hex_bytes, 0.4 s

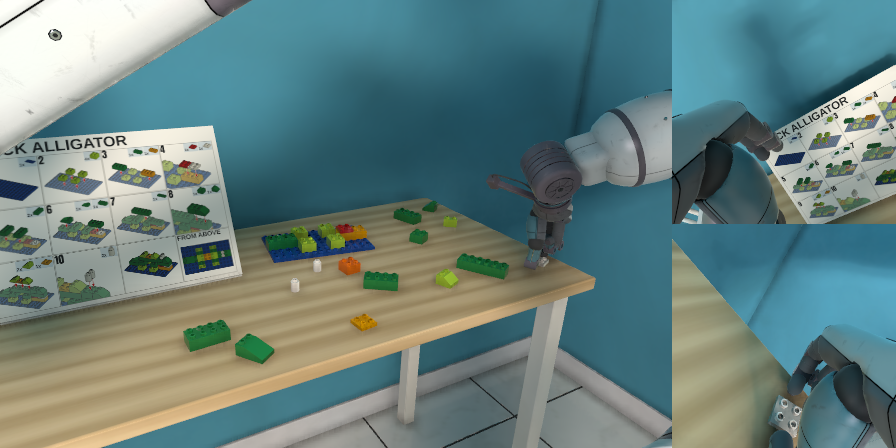R 429 458 957, -1 100 0, 63 1 78, 26, tips 24 26 133, 25 91 135, 9 54 93. L -412 66 672, 0 100 0, 53 0 -85, 119, tips 21 14 152, 30 -130 154, 6 -130 154. Base. Camera 1199, 0 37 93, 100 -1 0

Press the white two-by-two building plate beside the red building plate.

80680681E800800800C7480080D8007FE7EE807800800800800800800800800800000800800800800800800800800800800800800
